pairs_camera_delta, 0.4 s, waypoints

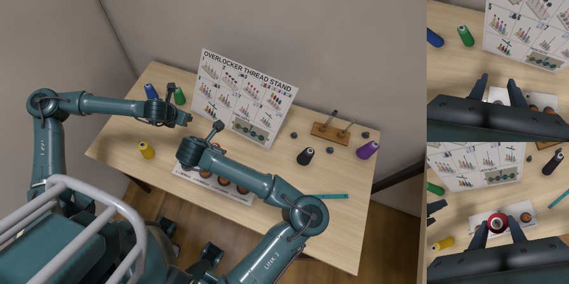R 2 26 769, 27 2 96, 88 39 -25, 42. L -111 -97 884, 27 -3 96, 89 39 -24, 43. Base. Camera 963, -5 -44 -90

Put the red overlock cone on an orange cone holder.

R: position x=-46 y=+3 z=+22 rotation rx=+0.2 ry=-0.2 rz=+0.4 grip=-10 | L: position x=+0 y=+0 z=+0 rotation rx=+0.1 ry=-0.1 rz=+0.6 | base forward=+1 left=+0 turn_left=+0.0
